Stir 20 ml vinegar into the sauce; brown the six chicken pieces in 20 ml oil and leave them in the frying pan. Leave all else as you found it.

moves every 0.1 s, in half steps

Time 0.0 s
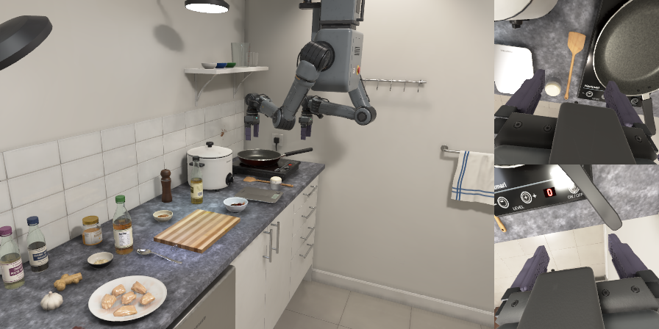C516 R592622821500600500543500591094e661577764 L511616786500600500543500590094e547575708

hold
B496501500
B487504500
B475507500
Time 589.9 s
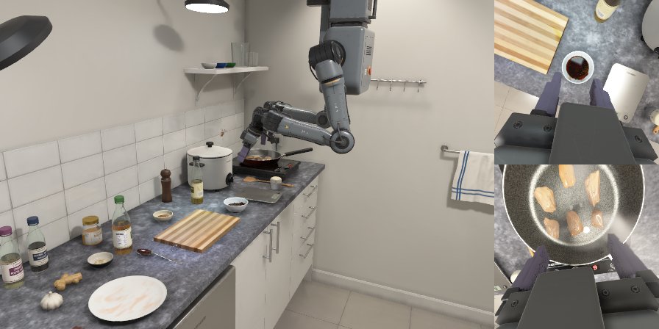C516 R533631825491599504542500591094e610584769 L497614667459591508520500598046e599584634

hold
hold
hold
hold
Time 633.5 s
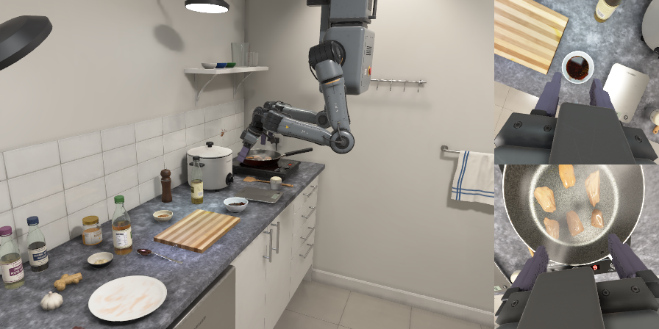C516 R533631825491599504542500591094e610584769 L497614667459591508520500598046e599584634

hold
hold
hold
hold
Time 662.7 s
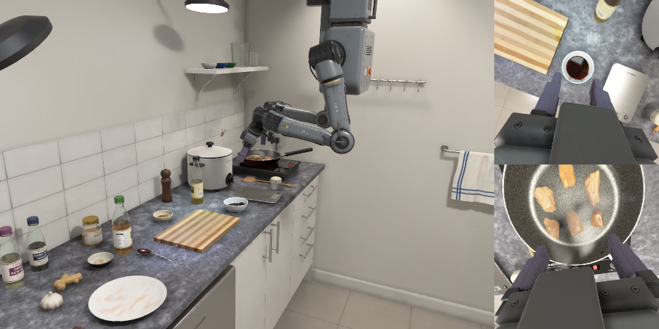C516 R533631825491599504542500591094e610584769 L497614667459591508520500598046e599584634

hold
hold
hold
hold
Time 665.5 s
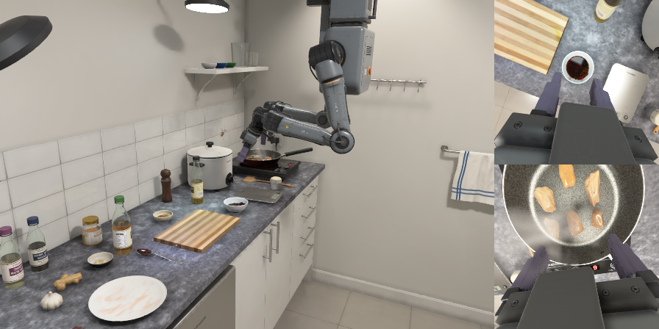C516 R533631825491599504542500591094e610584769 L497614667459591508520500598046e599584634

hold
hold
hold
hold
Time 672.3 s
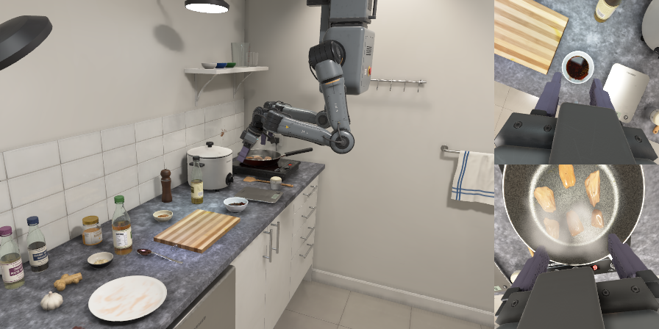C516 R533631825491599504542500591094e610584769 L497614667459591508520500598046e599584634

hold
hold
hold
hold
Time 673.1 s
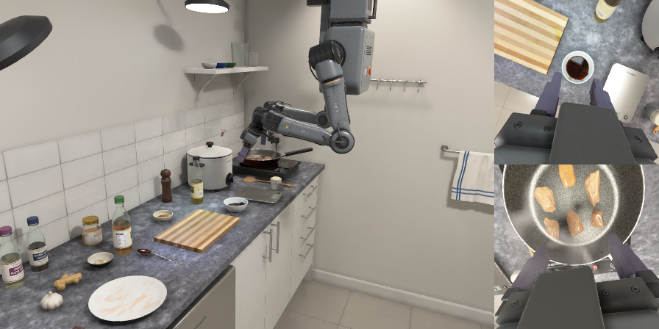C516 R533631825491599504542500591094e610584769 L497614667459591508520500598046e599584634

hold
hold
hold
hold
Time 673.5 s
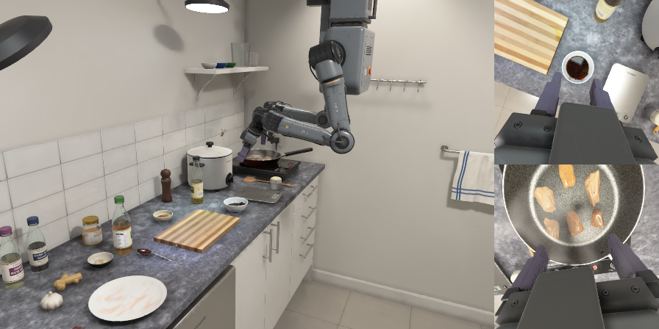C516 R533631825491599504542500591094e610584769 L497614667459591508520500598046e599584634

hold
hold
hold
hold
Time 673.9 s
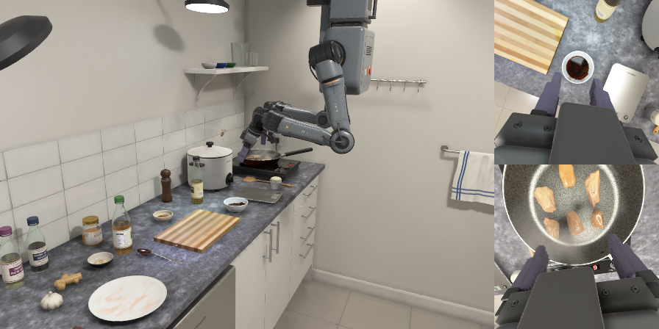C516 R533631825491599504542500591094e610584769 L497614667459591508520500598046e599584634

hold
hold
hold
hold
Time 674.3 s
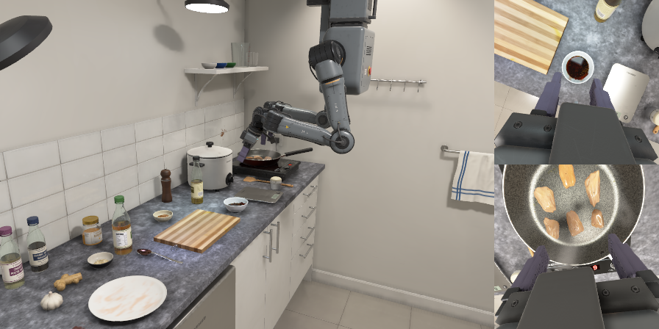C516 R533631825491599504542500591094e610584769 L497614667459591508520500598046e599584634

hold
hold
hold
hold
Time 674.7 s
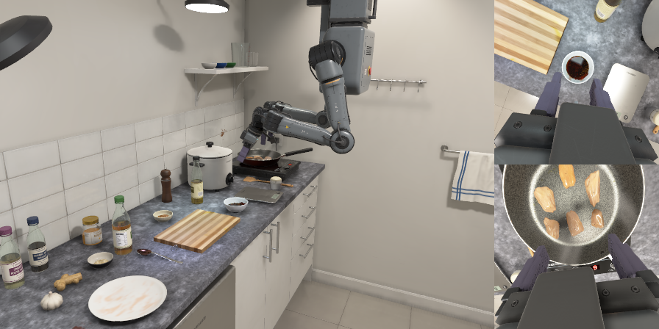C516 R533631825491599504542500591094e610584769 L497614667459591508520500598046e599584634

hold
hold
hold
R500506500509508505460
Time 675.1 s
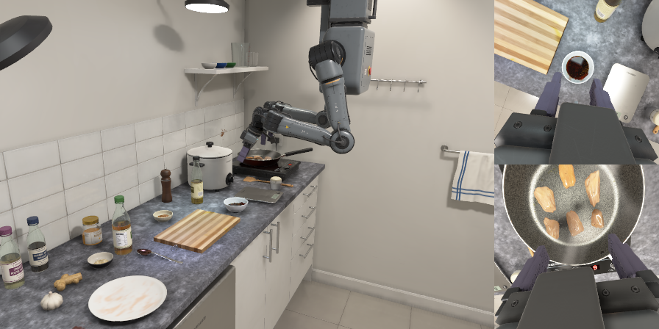C516 R533631825491599504542500591094e610584769 L497614667459591508520500598046e599584634

R502514501519520511460
R507524499527532517460
R508530502532534525500
R505542498527514534460
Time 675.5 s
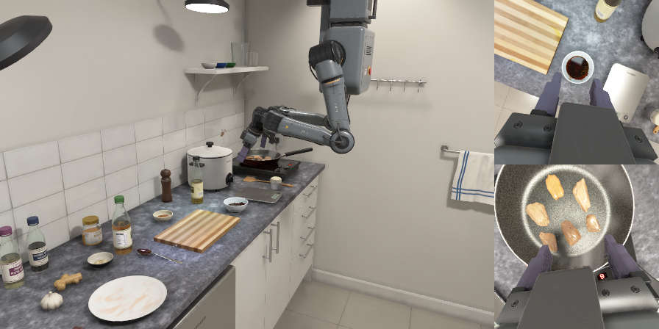C516 R534634825483596522558491581083e623586768 L497614667459591508520500598046e599584634

R503554495520488539472
R500562491511470538500e522504400
R499562490505462532500
R497554494502472522500
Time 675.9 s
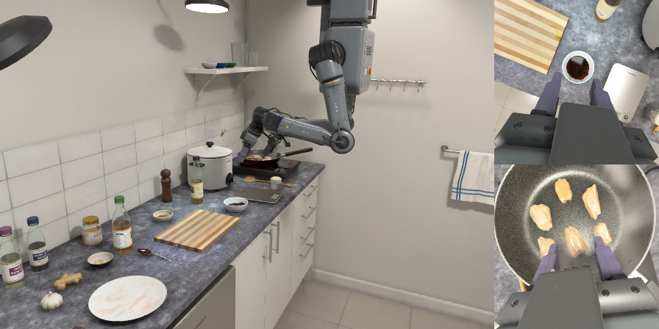C516 R534648824452583528548498588048e629587751 L497614666459591508520500598046e599584634

R493548496501486510500
R490544501500494504500
R491538504
R495522504
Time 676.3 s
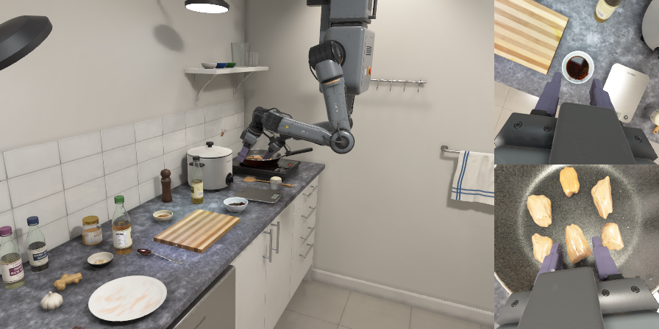C516 R532658824446581525542500591048e627587753 L497614667459591508520500598046e599584634

hold
hold
hold
hold
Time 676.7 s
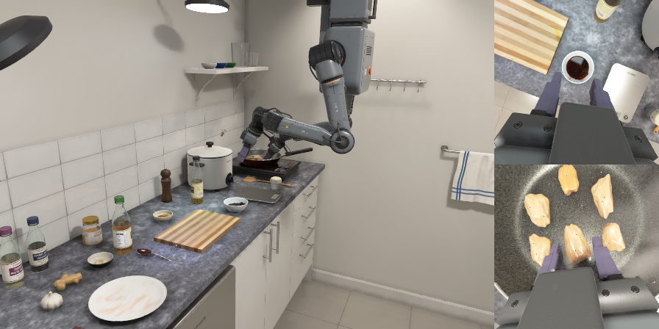C516 R532659824447581525542500591048e626587754 L497614667459591508520500598046e599584634

R498500499500500500497
hold
R500500500
R500500500500500500496
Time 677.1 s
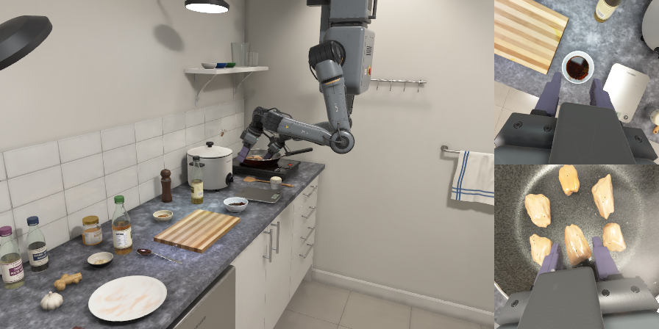C516 R532659824447581525542500591048e626587754 L497614667459591508520500598046e599584634

hold
hold
R500500500500500500497
hold
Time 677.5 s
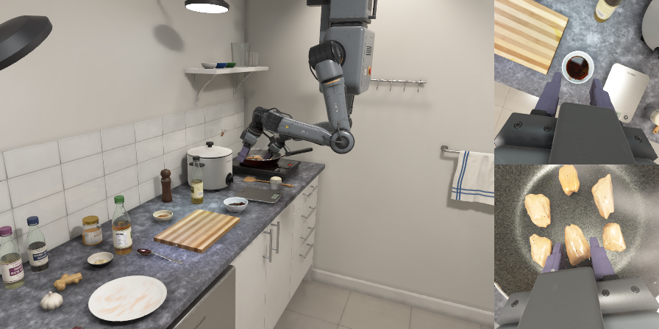C516 R532659824447581525542500591040e626587754 L497614667459591508520500598046e599584634

R500500500500500500497
hold
R500500500500500500497
hold
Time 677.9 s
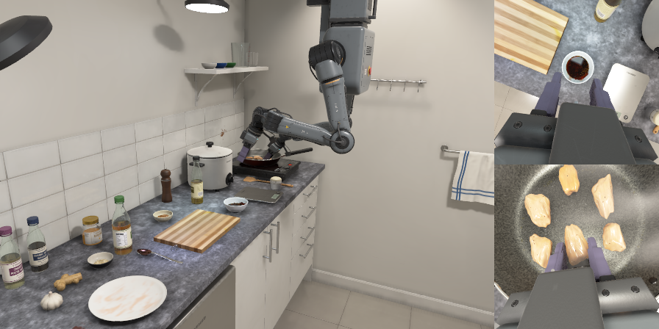C516 R532659824447581525542500591034e626587754 L497614667459591508520500598046e599584634

R500500500500500500497
hold
R500500500500500500497
hold
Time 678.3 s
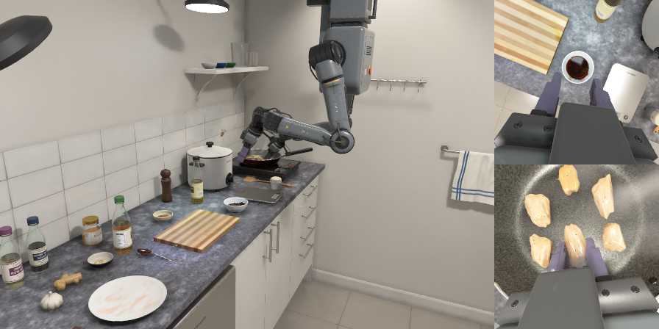C516 R532659824447581525542500591029e626587754 L497614667459591508520500598046e599584634

R500500500500500500497
hold
R500500500500500500497
hold
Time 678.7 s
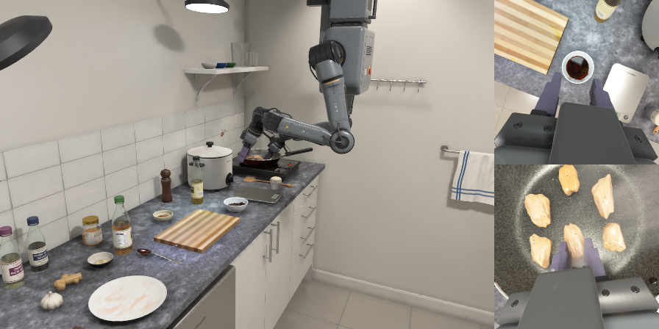C516 R532659824447581525542500591025e626587754 L497614667459591508520500598046e599584634

hold
hold
hold
hold
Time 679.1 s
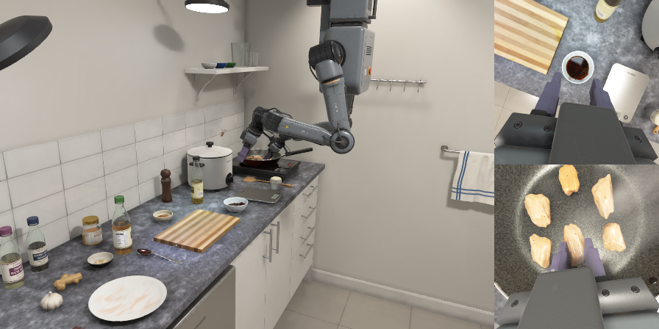C516 R532659824447581525542500591025e626587754 L497614667459591508520500598046e599584634

hold
R500476500501500498500
R500456500506494497497
R495454504527466492496
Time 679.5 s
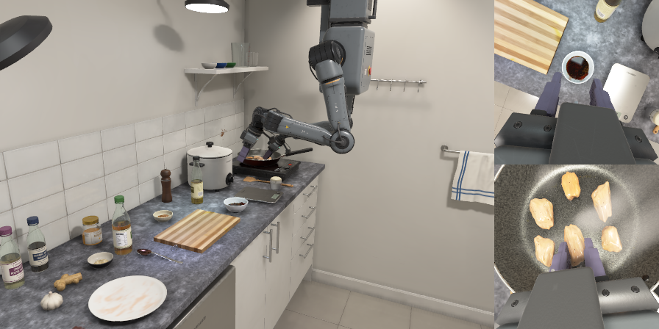C516 R532654824447581526541498591025e628587753 L497614667459591508520500598046e599584634

R491462508549438486509
R487468511560424483500e553496569
R486476508564420484497e551490577
R484482507567420483500e547482584
